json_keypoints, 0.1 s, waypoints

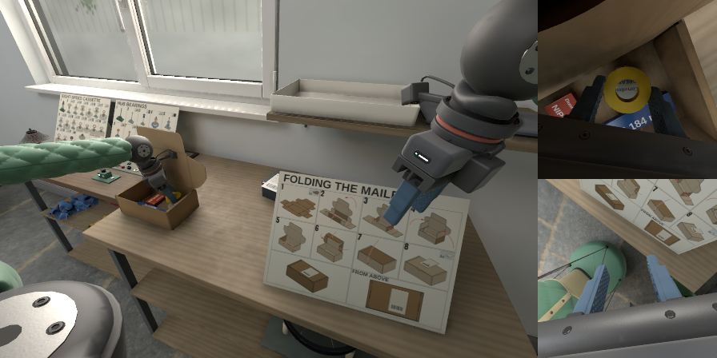R 461 53 1115, 9 18 -98, 90 -44 0, 48. L 501 761 820, 27 -14 -95, -46 -89 0, 54. Base. Camera 131 58 1326, 69 50 -52, 58 -81 0
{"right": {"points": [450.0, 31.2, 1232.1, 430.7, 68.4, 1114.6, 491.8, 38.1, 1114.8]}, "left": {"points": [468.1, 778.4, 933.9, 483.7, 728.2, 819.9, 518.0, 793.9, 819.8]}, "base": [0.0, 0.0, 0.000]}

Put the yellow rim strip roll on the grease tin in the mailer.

{"right": {"points": [449.0, 31.5, 1232.3, 429.9, 68.9, 1114.9, 490.8, 38.4, 1115.0]}, "left": {"points": [467.0, 778.2, 907.3, 480.1, 723.3, 793.2, 519.6, 798.6, 793.1]}, "base": [-0.1, 0.1, 0.001]}
